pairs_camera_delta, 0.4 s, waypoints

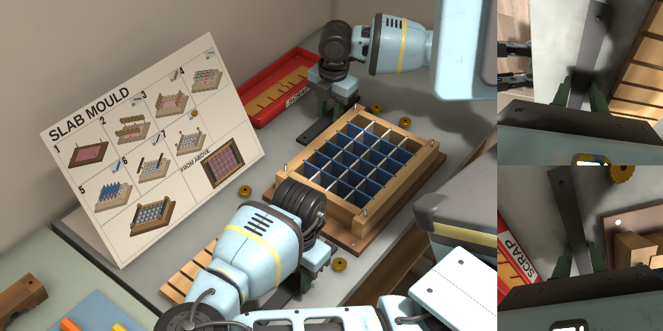R 193 -119 1482, 3 71 70, 76 44 -48, 31. L 88 212 1151, 3 71 70, -76 -44 49, 33. Base. Camera 971, -2 -71 -70

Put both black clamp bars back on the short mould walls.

R: position x=+0 y=-1 z=-1 rotation rx=-0.4 ry=-0.1 rz=+0.1 grip=-31 | L: position x=+0 y=-1 z=-1 grip=-33 | base forward=+0 left=+0 turn_left=+0.0
